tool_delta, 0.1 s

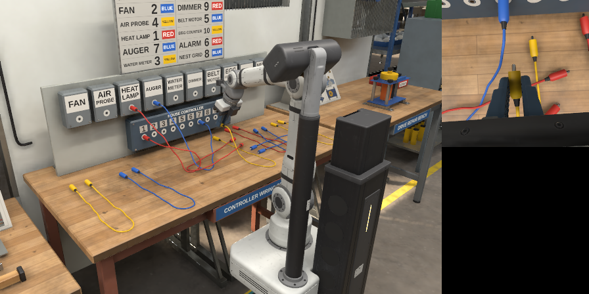R 3 549 1506, -30 90 33, 73 -1 68, 14. Base. Camera 661, 0 40 92, 100 -1 0

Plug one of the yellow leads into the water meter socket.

R511486453500500501486 B500500500
